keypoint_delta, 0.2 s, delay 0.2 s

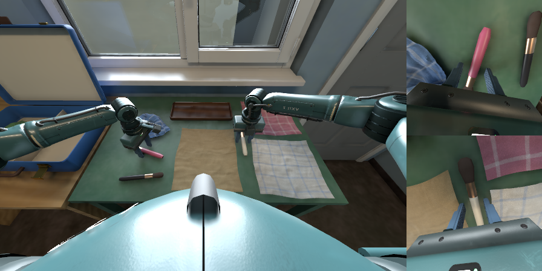R 176 499 398, 0 100 -1, 100 0 -4, 42. L -243 498 345, 0 100 -1, -32 -1 -95, 50. Base. Head 0 50. Camera 1267, 0 76 65, 100 0 0

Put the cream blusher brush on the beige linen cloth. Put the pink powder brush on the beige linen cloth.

R500503499500501501500501501 L501504499499500501499499501 B500500500
